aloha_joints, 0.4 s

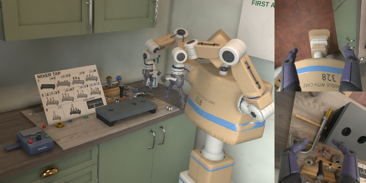R joints 34 132 -44 124 -69 27 67, 134 -562 129, -3 1 -100, 82 58 -2, 67, tips 0 -42 146, 0 42 147. L joints 155 -15 -112 83 -49 65 -69, 283 -31 273, 0 0 -100, 0 -100 0, 126, tips 0 75 146, 0 -74 147. Torso joints 518. Base. Camera 1131 1161 864, -44 -82 -35, -89 45 6
[2.709, -0.255, -1.959, 1.453, -0.862, 1.142, -1.212, 1.00, 0.000, 0.075, 0.146, 0.000, -0.074, 0.147, 0.586, 2.303, -0.761, 2.162, -1.205, 0.469, 1.161, 0.54, 0.000, -0.042, 0.146, 0.000, 0.042, 0.147, 0.518, 0.000, 0.000, 0.000]

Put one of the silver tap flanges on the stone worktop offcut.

[2.709, -0.257, -1.960, 1.451, -0.861, 1.143, -1.212, 1.00, 0.000, 0.075, 0.146, 0.000, -0.074, 0.147, 0.578, 2.294, -0.897, 1.904, -1.202, 0.493, 1.065, 0.54, 0.000, -0.042, 0.146, 0.000, 0.042, 0.147, 0.518, 0.000, 0.000, 0.000]
